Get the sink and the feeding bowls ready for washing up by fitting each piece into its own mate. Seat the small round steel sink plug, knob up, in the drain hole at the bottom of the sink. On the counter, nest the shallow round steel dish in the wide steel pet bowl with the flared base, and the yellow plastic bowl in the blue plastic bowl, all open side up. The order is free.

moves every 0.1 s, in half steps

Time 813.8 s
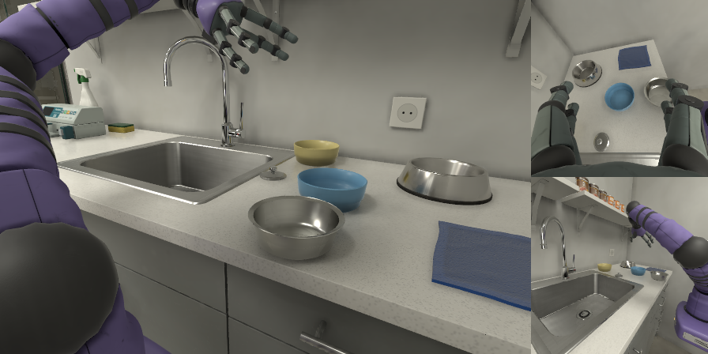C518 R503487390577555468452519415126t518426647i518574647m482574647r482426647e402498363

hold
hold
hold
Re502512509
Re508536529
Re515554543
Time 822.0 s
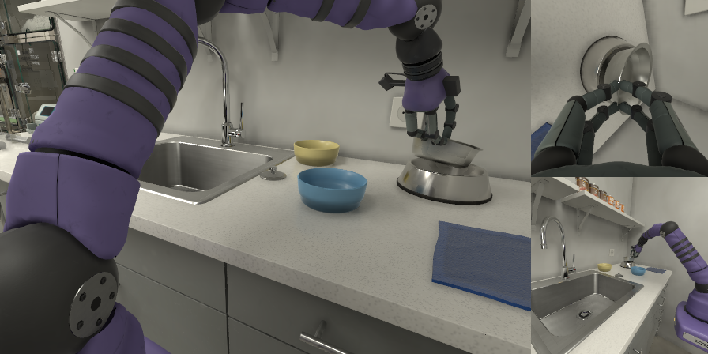C518 R589525397548580535565440547000t519494646i518508646m482507646r482493646e477472357

Re507520524
R500498500
hold
hold
R504510499506498493500
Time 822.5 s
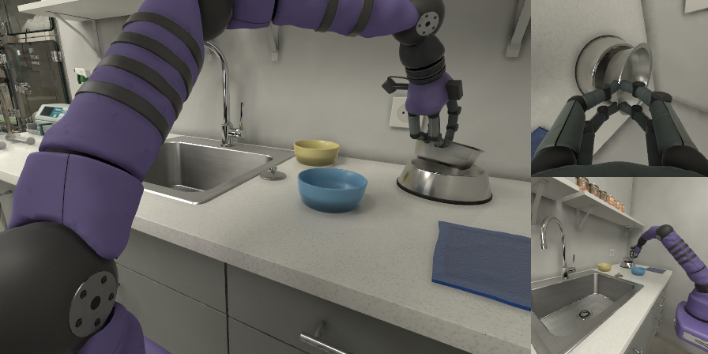C518 R590526399549580535564440547000t519494646i518508646m482507646r482493646e478475360

R508520500512498484500
R508528500513500479500
R504532499513500479500e483490494
R502534499510500486500e488502505
R500530498e496506509
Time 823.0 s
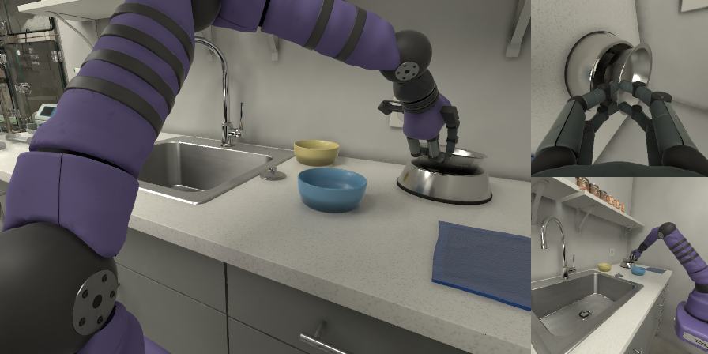C518 R592534399560567544553426540000t519494646i518508646m482507646r482493646e475472359

R500526498500502498500e500508510
R500522498e499512512
R500520502e499514514
R500514502t499514493i500476486m500479489e499512514
Re500508510
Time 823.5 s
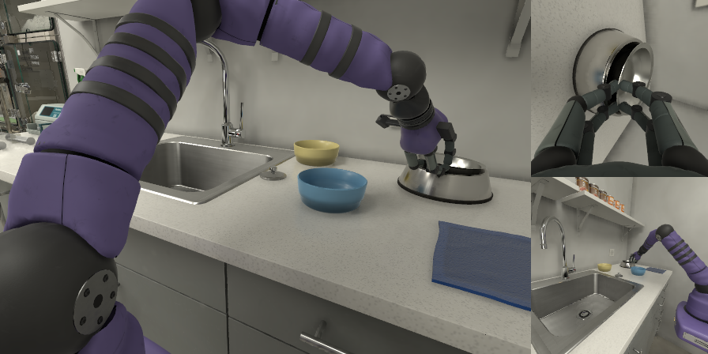C518 R592539399561566543553425540000t519494646i518508646m482507646r482493646e474475362

R500502500
hold
hold
Rt500507497i500487494m500489495r500512494
Rt501500500i500499500m500499500r500501500
Rt500499500i500501500m500501500r500499500
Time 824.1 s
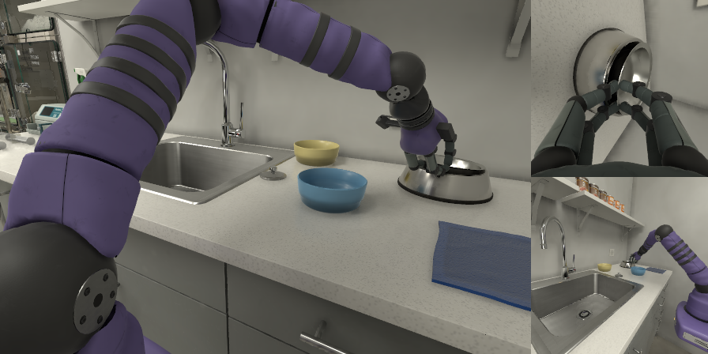C518 R592539398561566543553425540000t519493646i518508646m482508647r482493646e474476362

Rt500498500i500501500m500501500r500498500
Ri500502499m500501499r500497500
Rt500498499i500502499m500502499r500496500
Rt500490500i500509500m500508500r500488501
Rt500483500i500512500m500515500r500480501
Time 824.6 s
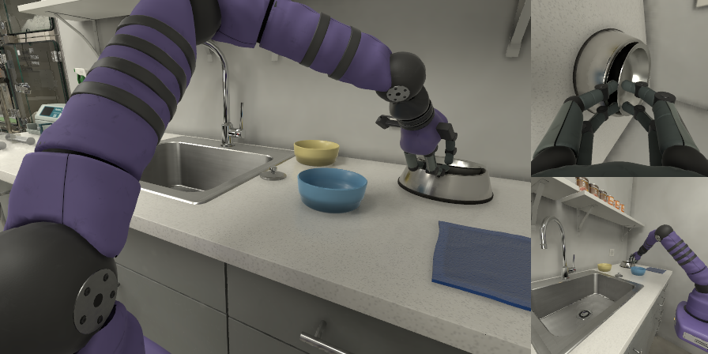C518 R592539399561566543553425540006t519490645i518512646m482512646r482492645e474476362

R498502500t500481501m500513500r500478501
Rt500481501m500507500r500478501
R496508499500498502500t500482502r500479502
Rt500483503m500499500r500480503
Rt500493503i500496499m500496499r500494503
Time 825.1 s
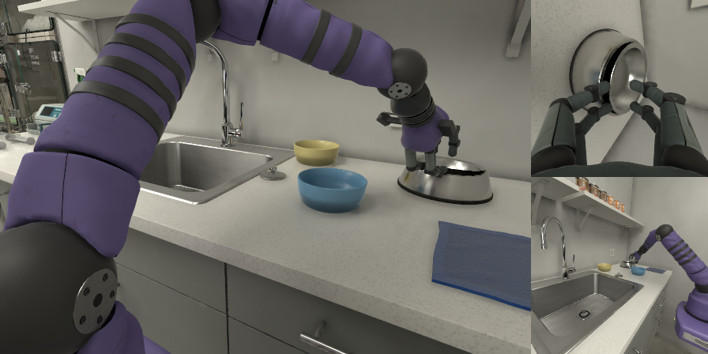C518 R593538399561566544553425539027t519480643i518522646m482524646r482480643e474475362

Rt500502502i500489497m500489497r500506501
R493512496t500509500i500481494m500481494r500515497
R493506496t500509499i500481493m500481493r500515496
R495500497t500501500i500493497m500493497r500506498
R495494497t500498502i500503503m500504503r500497503
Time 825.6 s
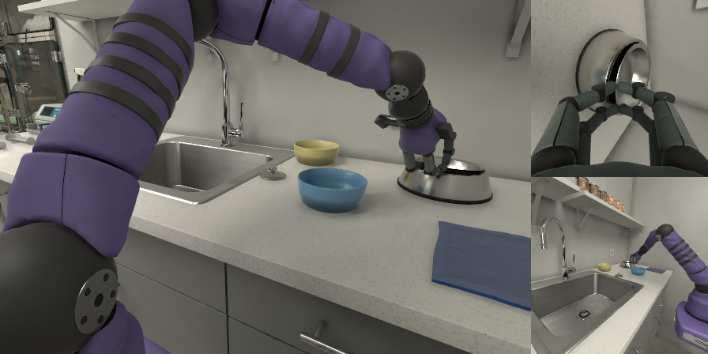C518 R591539398561566544553425540000t519489643i518504640m482506641r482493641e474475361

R493488494t500493504i500512507m500511506r500490505
R490484491t500489504i500518506m500516505r500484505
R488478491t500491502i500514503m500512503
R488470491r500492501
R491474494m500503500r500498500
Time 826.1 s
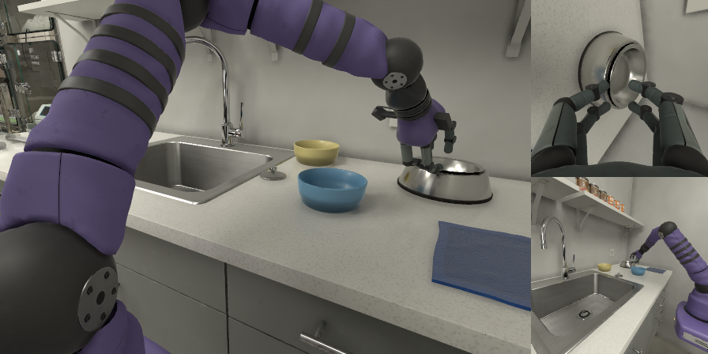C518 R588534396561566544553425540028t519477647i518522647m482522647r482477647e470472359

R497486497
hold
hold
hold
R485490519507508506500t500495500i500506500m500505500r500495500
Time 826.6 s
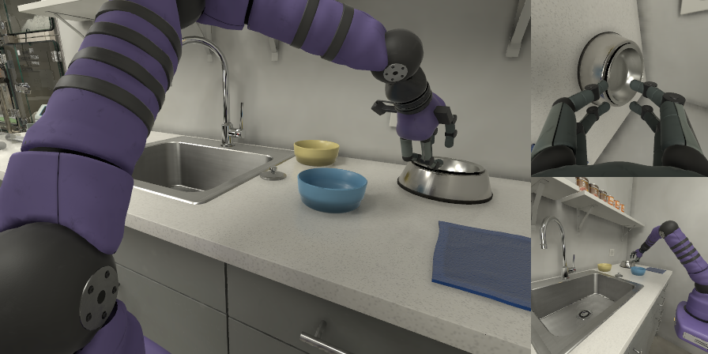C518 R588532396561567544554425539030t519477647i518523647m482523647r482477647e470471358

R465480543515516514500t500489500i500511500m500511500r500489500
R447476568524522522500t500485500i500516500m500516500r500484500
R438478580528530527500t500483500i500518500m500518500r500482500
R433482583531536532500t500482500i500519500m500519500r500481500
R431488582533538535500t500482500i500519500m500519500r500481500
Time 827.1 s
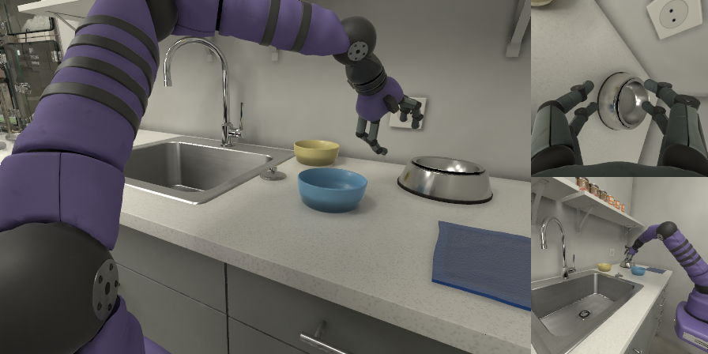C518 R572526416556570545577436504077t519453647i518546647m482546647r482454647e458475365

R434494577535538535500t500482500i500519500m500519500r500481500
R432498576533538535500t500481499i500519499m500519499r500481499
R432500576531538534500t500482499i500519499m500519499r500481499
R434502579530540536500t500488500i500514499r500486499
R431502580530540536500m500508500
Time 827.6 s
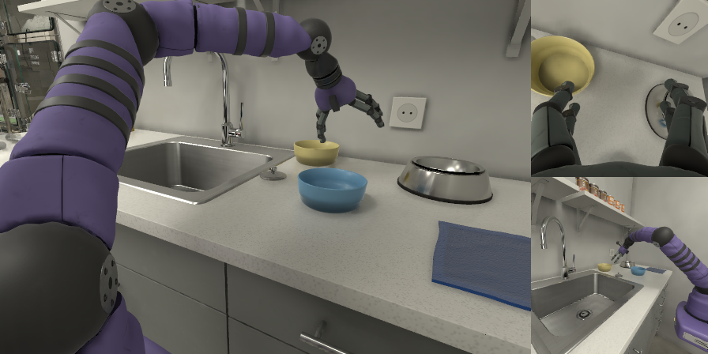C518 R553526437549573547585469458126t519427647i518573646m482573646r482427646e448484372

R431504584529540536500t500497500i500502500r500498500
R432512589527538533500t500499500
R442524587524534530500
R463532569514522518500
R486534548506508508500
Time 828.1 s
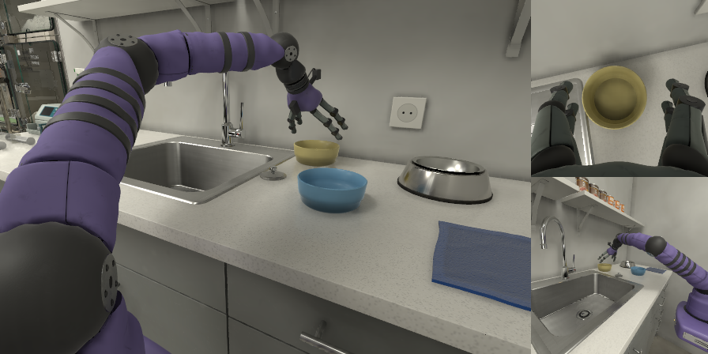C518 R539532459545576548574499432126t519426647i518574646m482574647r482426646e444495379

R498522524
hold
hold
hold
hold
Rt500496498i500505498m500504498r500495498
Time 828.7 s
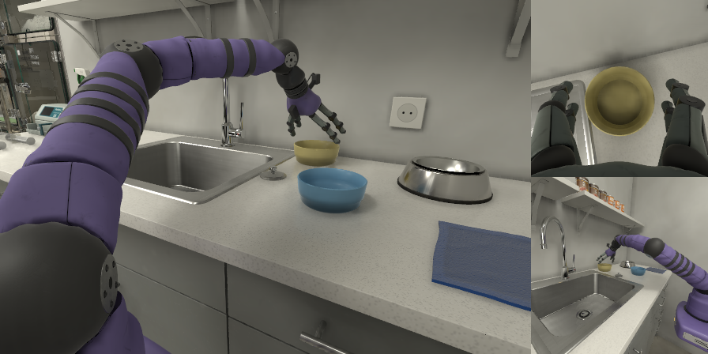C518 R539534461544576548574500432126t519426647i518574646m482574647r482426646e445497381

Rt500486492i500514493m500514493r500486493
Rt500477484i500523486m500523486r500477486
Rt500478483i500523484m500524484r500477484
Ri500517488r500483488
Rt500494494i500509493r500491493
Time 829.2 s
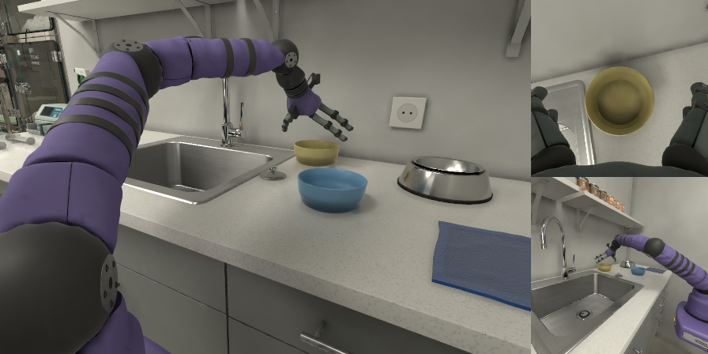C518 R539534461544575548574500432126t519400628i518601630m482600630r482399630e445497381

hold
hold
R505518505t500503502i500497502m500497502r500503502
R510538511t500505504i500494503m500495503r500506503
R513550513t500505504i500495503r500505503
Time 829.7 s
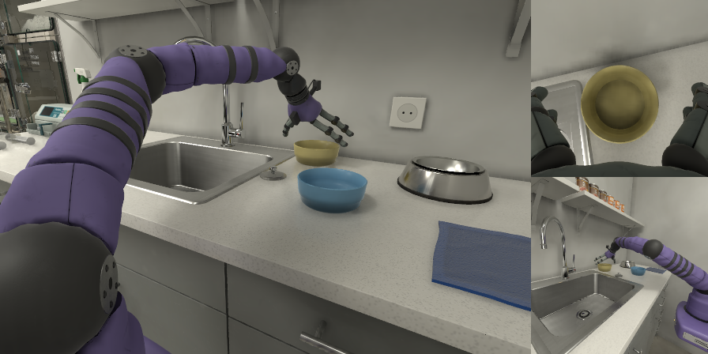C518 R540540463544576548574500432126t519403630i518598632m482598632r482402631e446499382

R513548513t500505504i500494503m500496502r500505503
R511540513t500501501i500499501m500499500r500501501
R508532510t500504503i500493505m500494504r500508505
R507516504t500501501i500499501m500498501r500502501
Rt500503502i500494504m500494504r500505503
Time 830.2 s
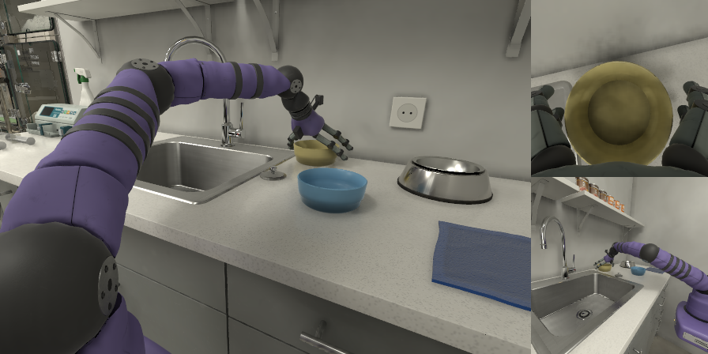C518 R543548465544575548574500432126t519407633i518592635m482593635r482408635e449504384

Rt500508505i500487506m500487507r500512506
Rt500500501i500501499m500501500r500499499
Rt500498499m500504497
hold
Rt500505504i500494504m500492505r500506504
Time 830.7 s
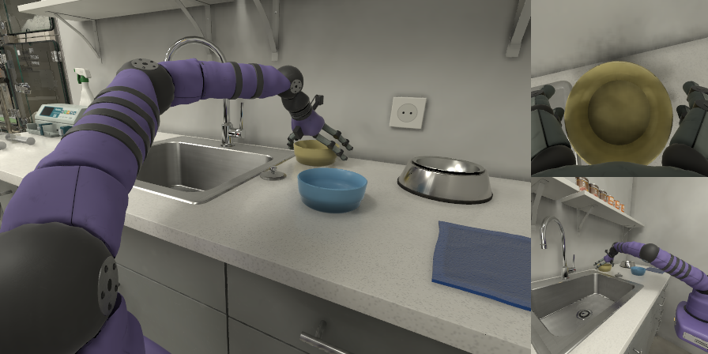C518 R543548465544575548574500432126t519407634i518591635m482592635r482408635e449504384

Rt500512509i500487509m500489508r500512509
Rt500512509i500487509m500488508r500512509
Rt500512507i500488507m500488507r500512507
Rt500511505i500487504m500494503r500499499
Rt500509503i500487503m500500499r500498498
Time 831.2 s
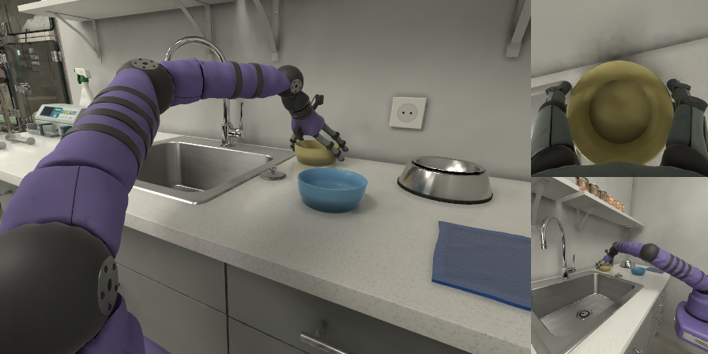C518 R543548465544576548574500432126t519426646i518572646m482580643r482418642e449504384

Rt500506501i500493501m500501499
Rt500504500i500495500
Rt500503500i500495500m500502499
Rt500504500m500502499
Rt500500501i500495501m500497502r500505503
Rt500501503i500488502m500489505r500513506
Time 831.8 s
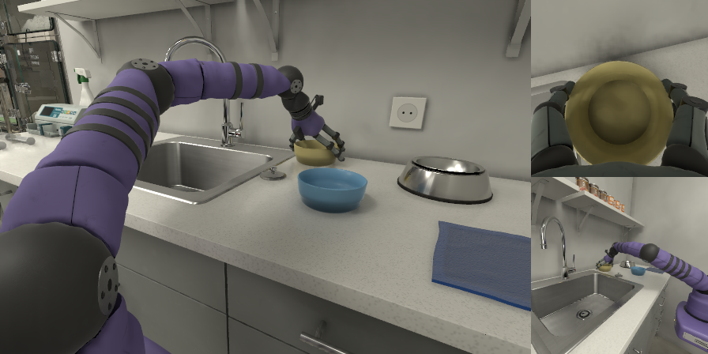C518 R543548465544576548574500432119t519431647i518565646m482581642r482418642e449504384

Rt500506504i500481503m500482507r500519508
Rt500510504i500478503m500483506r500518507
R500486500t500511503m500488505r500516506
R500462500m500490504
R498436489r500514505
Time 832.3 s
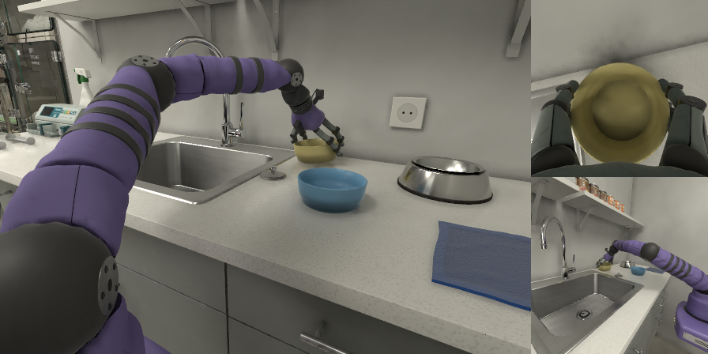C518 R543543465544576548574500432109t519436650i518560648m482571647r482424644e449503384

R496418472t500509501i500478501m500483506r500520507
R496422450t499508500
R496446421m500486504
R494472404
R492488397e452454460
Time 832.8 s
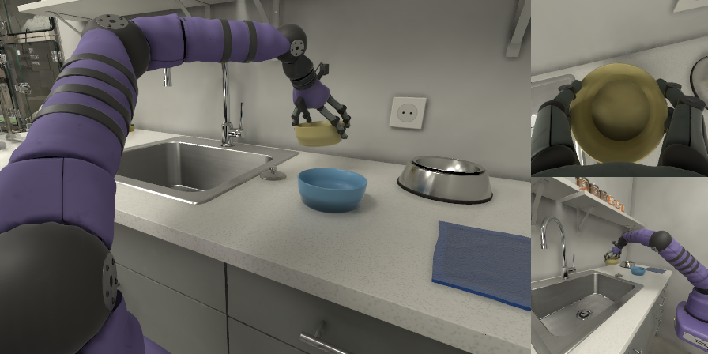C518 R541529449544575549574500433104t519439649i518558648m482567648r482422644e443489375

R492498395r500522507
R494500396
R494498396
R492500395498502500500
R492500395
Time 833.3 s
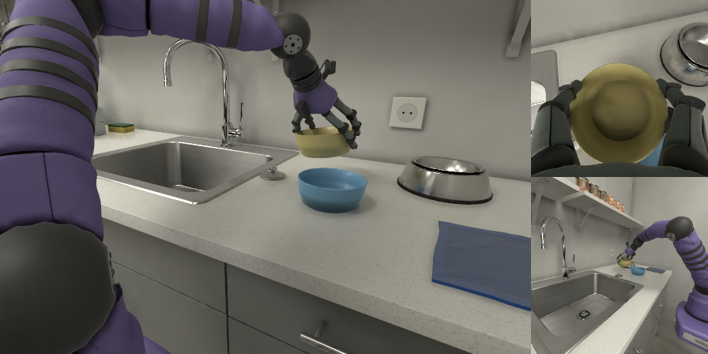C518 R539528417545575549573500432103t519439649i518558648m482567648r482421644e433476362

R494498396e481464450
R494500398e484468453
R493504402e487470452
R494510414e493474459
R496518437e498484475
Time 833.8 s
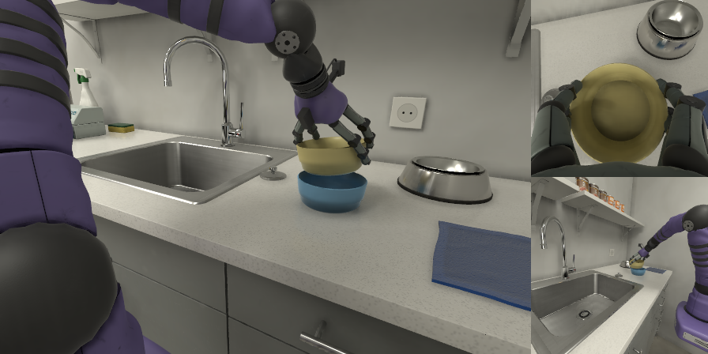C518 R537530391545575548573500432103t519439649i518558648m482567648r482421644e429467348

R498518467
R499508487
hold
R500498500
hold
R500504498
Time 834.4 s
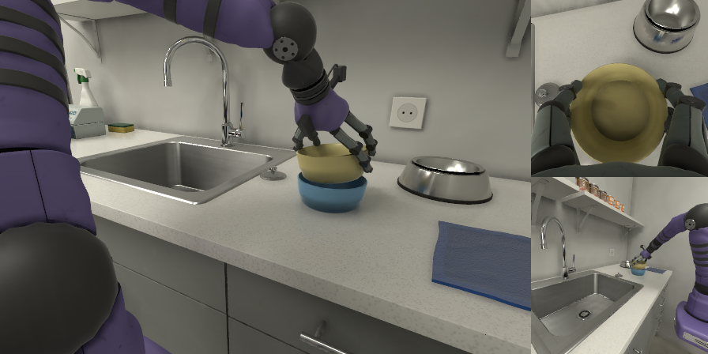C518 R537532388545575548573500432103t519439649i518558648m482567648r482421644e429466346

R503512497
R503516497
R502518499
R500516498
R500512498
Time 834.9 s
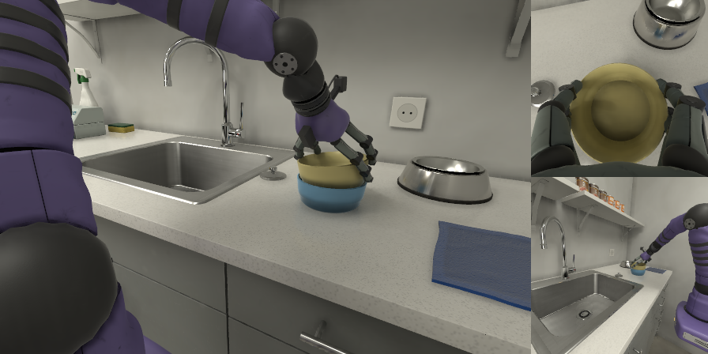C518 R538537388545575548573500432103t519439649i518558648m482567648r482421644e431465346

R500508500
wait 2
Rt499502501i500485501m500492503r500519507
R498502500t499490497i500503499m500504498r500507502
Rt499478491i500523493m500516492r500495496
Rt499476490i500529490m500520490r500491494
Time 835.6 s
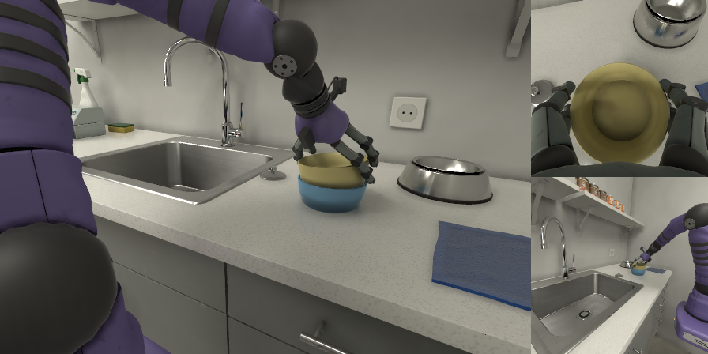C518 R537537387545576548573500432126t518424644i518569645m482576644r482421643e431465346

Rt500482492i500526490m500519490r500489493
Ri500513494m500510495r500493496
Rt500496498i500504498m500503498
Rt500499499
hold
Rt500501500
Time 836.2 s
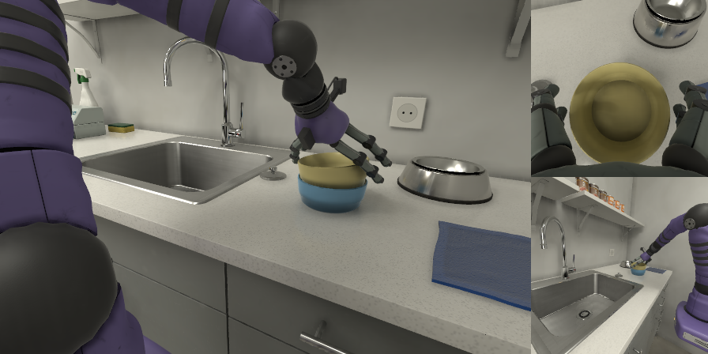C518 R537537387545575548573500432126t518411638i518588638m482588638r482412637e431465346

R500498500
R500488500
R500474500t500503502i500498501m500497502r500502501
R498462501500498500500t500509506i500493505m500491506r500508505e492504500
R494458507500496502500t500512508i500489508m500488508r500511508e490504500
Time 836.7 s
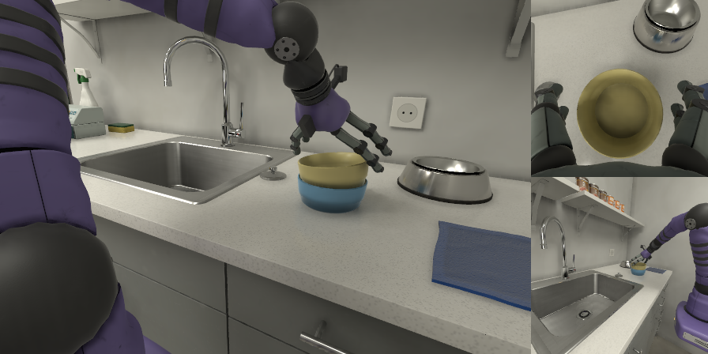C518 R537531388544576548574500433126t518417641i518585640m482584641r482415640e429465346

R481462520500492502500t500511507i500490507m500488507r500510507e484504498
R467472533500490500500t500510504i500488506m500488505r500510506
R459486544498488500500t500508501i500486503m500487502r500513503
R454498547498486501500t500506500i500487501m500489500r500513501
R453506549500484502500i500488500m500488500r500511500e482506498
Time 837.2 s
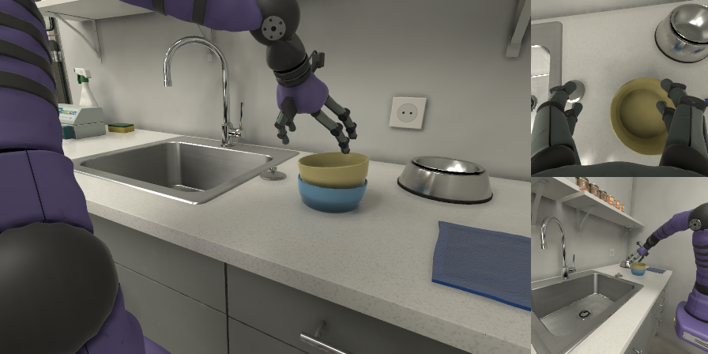C518 R527526398538577552581500441118t518431647i518565647m482565647r482434647e424467345

R453510549500484502500t500502500i500489500m500488500r500511500e485508501
R453512549498484501500t500505500i500489500m500488500r500512500e487506501
R454514547498484501500t500510500i500488500m500488500r500512500e489506502
R456516547500484502500t500511500i500489500m500488500r500512500
R457518549500486502500t500510500i500489500m500488500r500512500
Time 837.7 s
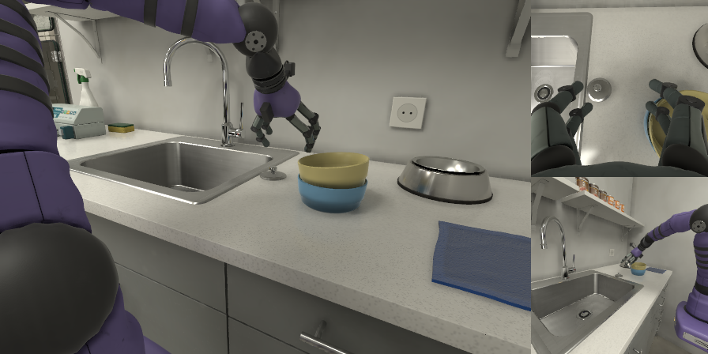C518 R514530412529578556589500454090t518443647i518549647m482547647r482451647e420469345

R462520548498488501500t500509500i500488500m500488500r500512500
R467524545498488500500t500509500i500488500m500488500r500512500
R476526540500490500500t500510500i500488500m500488500r500512500
R484526533t500510500i500488500m500488500r500512500e501512521
R492524525500498500500t500510500i500488500m500494500r500512500e501514521
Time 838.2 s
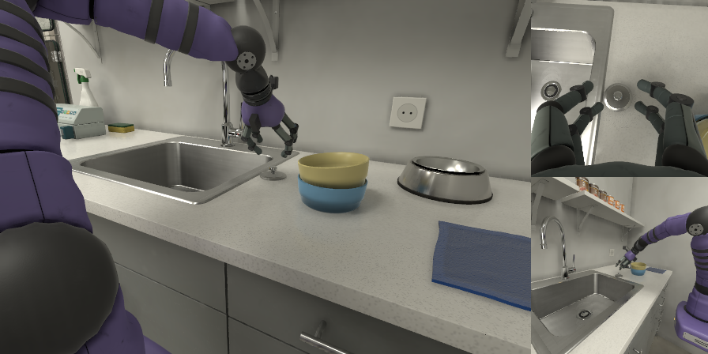C518 R507537423524579557592500461062t518456647i518533647m482531647r482467647e420471349

R498522516t500511500i500495500m500495500r500505500e505510515
R502512507t500512500i500495500m500496500r500505500e504504509
Rt500512500e501500502
Rt500502499i500494499m500495499r500505499
Rt500504498i500490497m500490497r500511497
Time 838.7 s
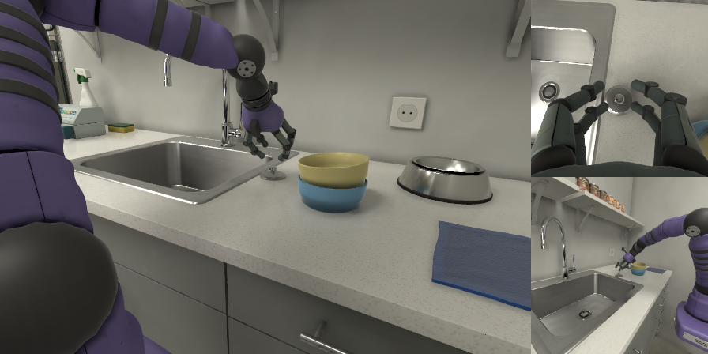C518 R507540425524579557592500461037t518471646i518523646m482524646r482476646e420472351

R500502500t500501500i500499500m500499500r500501500
R502518507t500506499i500496499m500496499r500504499
R507534514t500500501i500506501m500505501r500495501
R506536516i500502501m500502501r500498501
R505530514t500501501i500505501m500504501r500496501
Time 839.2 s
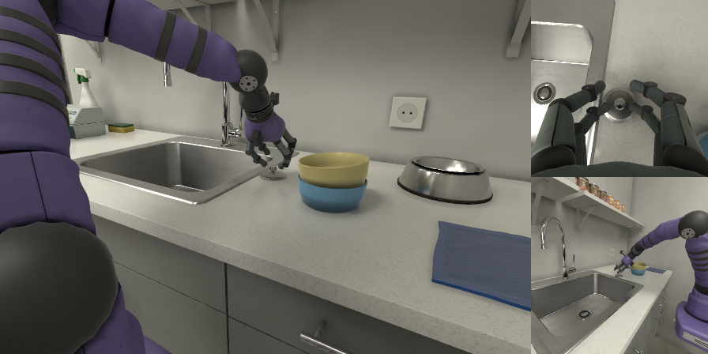C518 R508546428524579557592500461034t518473646i518523646m482523646r482477646e422474354

R502516507
Rt500502500
Rm500501500
R500500500
Rt500503500i500497500m500498500r500502500
Rt500505500i500495500m500496500r500504500
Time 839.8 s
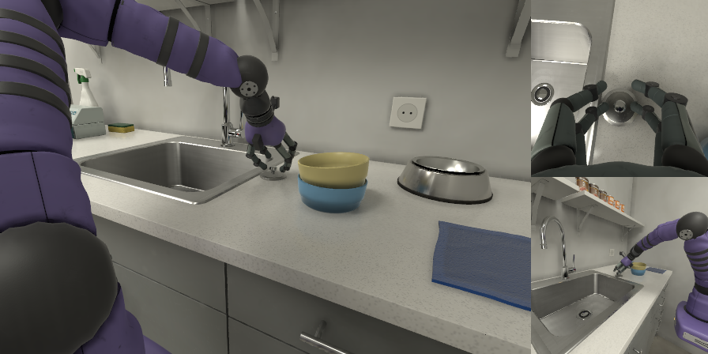C518 R508548428524579557592500461033t518476646i518525647m482524646r482476646e422475356

Rr500504500
Rt500505500i500495500m500496500r500504500
Rt500505500i500495500m500496500r500504500
Rt500505500i500495500m500496500r500504500
Rt500505500i500495500m500496500r500504500
